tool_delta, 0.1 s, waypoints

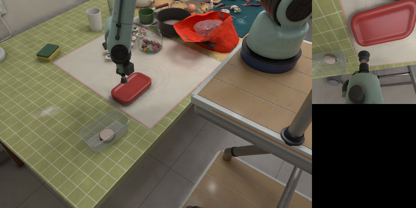R -119 602 688, 0 100 0, 61 0 80, 40. Camera 1455, -1 72 69, 100 1 0

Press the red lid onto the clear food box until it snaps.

R518546509500500500500
